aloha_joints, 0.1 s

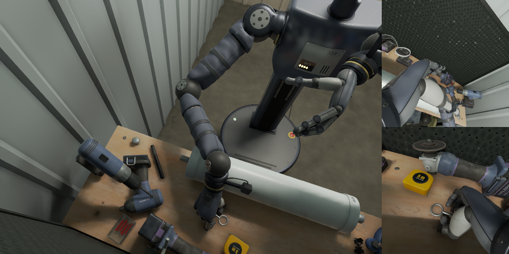R joints 55 34 -52 85 -140 67 -115, 677 -175 -3, 7 34 -94, 95 -30 -3, 13, tips 17 27 107, 17 67 108, 6 44 75, -10 40 66, -21 39 60. L joints 102 20 -61 122 -129 85 -27, 455 -98 405, 30 -91 -30, -92 -35 15, 96, tips 15 12 123, 21 -106 124, 4 -106 125, -13 -107 122, -28 -104 102. Torso joints 675. Camera 815 -226 881, -44 -14 -89, -31 95 1
[1.774, 0.348, -1.073, 2.124, -2.255, 1.488, -0.475, 1.00, 0.015, 0.012, 0.123, 0.021, -0.106, 0.124, 0.004, -0.106, 0.125, -0.013, -0.107, 0.122, -0.028, -0.104, 0.102, 0.962, 0.600, -0.915, 1.488, -2.450, 1.176, -2.015, 0.14, 0.017, 0.027, 0.107, 0.017, 0.067, 0.108, 0.006, 0.044, 0.075, -0.010, 0.040, 0.066, -0.021, 0.039, 0.060, 0.675]

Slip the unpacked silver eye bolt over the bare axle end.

[1.774, 0.348, -1.073, 2.123, -2.255, 1.488, -0.475, 1.00, 0.015, 0.012, 0.123, 0.021, -0.106, 0.124, 0.004, -0.106, 0.125, -0.013, -0.107, 0.122, -0.028, -0.104, 0.102, 0.962, 0.602, -0.915, 1.491, -2.446, 1.179, -2.015, 0.08, 0.017, 0.032, 0.107, 0.017, 0.062, 0.108, 0.006, 0.044, 0.075, -0.010, 0.040, 0.066, -0.021, 0.039, 0.060, 0.675]
